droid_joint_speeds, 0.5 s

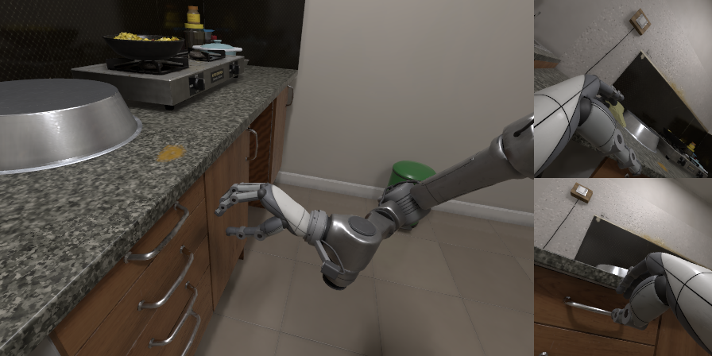R joints 24 31 -54 111 -60 -64 102, 633 -92 70, 88 15 -44, 47 -22 86, 27, tips 15 29 134, 25 72 135, 6 72 136, -11 73 131. L joints 10 36 20 125 83 -42 49, 596 321 247, 32 -95 -2, -89 -29 -35, 104, tips 9 10 133, 25 -112 135, 7 -113 135, -11 -113 131. Torso joints 508. Camera 481 289 399, 19 -85 -50, -97 -24 5

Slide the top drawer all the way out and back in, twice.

[0.13, -0.02, -0.15, -0.18, -0.05, 0.08, -0.23, 0.73, 0.000, 0.000, 0.000, 0.000, 0.000, 0.000, 0.000, 0.000, 0.000, 0.000, 0.000, 0.000, 0.00, 0.00, 0.00, 0.00, 0.00, 0.00, 0.00, 0.00, 0.000, 0.000, 0.000, 0.000, 0.000, 0.000, 0.000, 0.000, 0.000, 0.000, 0.000, 0.000, -0.001]
